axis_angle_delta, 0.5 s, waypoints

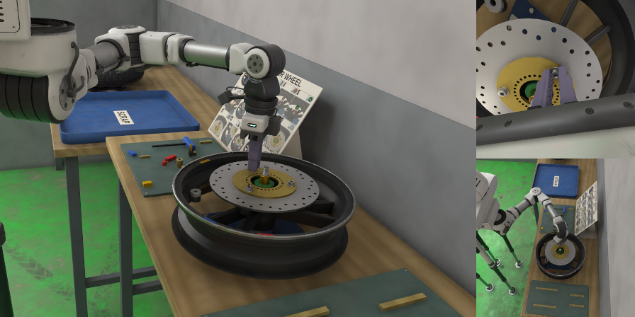R 660 7 138, 0 0 -100, 63 78 0, 11. Base. Camera 249 -801 541, 38 83 -40, 92 -38 8

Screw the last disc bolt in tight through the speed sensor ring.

position: 0.1 0.0 0.0; rotation: 0.00 -0.01 1.00 22.4; gripper: 2.6
base: 0.0 0.0 0.0
